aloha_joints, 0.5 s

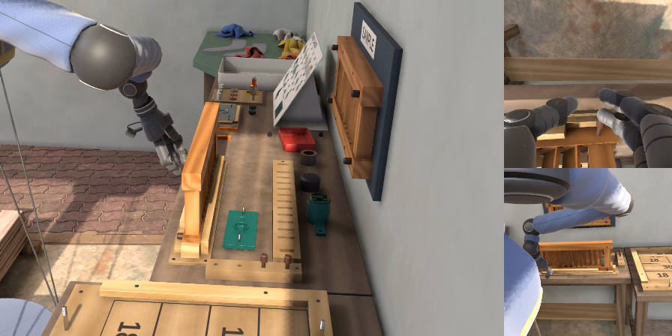R joints 74 21 -103 115 -71 -47 89, 643 51 14, 42 11 -90, -2 99 11, 27, tips 0 -25 176, 15 24 178, -15 24 178. Torso joints 823. Base. Camera 910 -1468 698, -3 91 -41, 100 5 4
[1.286, 0.369, -1.804, 2.005, -1.246, -0.826, 1.554, 0.18, 0.000, -0.025, 0.176, 0.015, 0.024, 0.178, -0.015, 0.024, 0.178, 0.823, 0.000, 0.000, 0.000]

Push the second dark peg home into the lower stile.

[1.295, 0.375, -1.795, 1.950, -1.203, -0.795, 1.482, 0.18, 0.000, -0.026, 0.176, 0.015, 0.024, 0.178, -0.015, 0.024, 0.178, 0.824, 0.000, 0.000, 0.000]
